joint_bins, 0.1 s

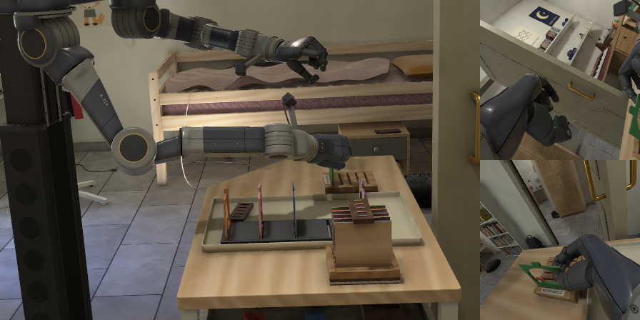R joints 5 43 -38 49 88 -41 -2, 615 102 949, -19 86 -48, 97 24 5, 0, tips 14 39 124, 24 54 125, 6 54 125, -10 43 56, -22 41 51. L joints 74 75 -99 113 0 -20 48, 574 213 1112, 76 0 -65, -53 57 -63, 16, tips 17 -25 106, 17 -68 107, 7 -43 74, -10 -40 66, -22 -39 60. Torso joints 642. Base. Camera 1021 -1679 1446, -32 91 -27, 95 32 -6

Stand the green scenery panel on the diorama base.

127 129 125 129 122 130 133 0 128 128 128 128 128 128 128 128 128 128 128 128 128 128 128 128 128 128 128 128 128 128 43 128 128 128 128 128 128 128 128 128 128 128 128 128 128 128 128 128 128 128
